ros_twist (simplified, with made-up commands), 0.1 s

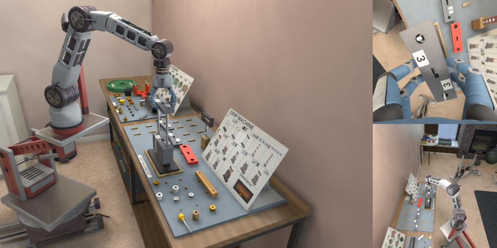R 833 100 328, 0 0 -100, 84 54 0, 49, tips 18 -38 146, 18 27 146, -18 40 146, -18 -25 146. Base. Camera 1455 -861 798, -41 80 -44, 88 47 4

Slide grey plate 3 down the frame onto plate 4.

twist: {linear: {x: 0.000, y: 0.000, z: -0.093}, angular: {x: 0.00, y: 0.00, z: 0.00}}
gripper: {position: 0.034}
thumb: {thumb_x: 0.000, thumb_y: 0.000, thumb_z: 0.000}
index: {index_x: 0.000, index_y: 0.000, index_z: 0.000}
middle: {middle_x: 0.000, middle_y: 0.000, middle_z: 0.000}
ring: {ring_x: 0.000, ring_y: 0.000, ring_z: 0.000}
cmd_vel: {linear: {x: 0.000, y: 0.000}, angular: {z: 0.00}}
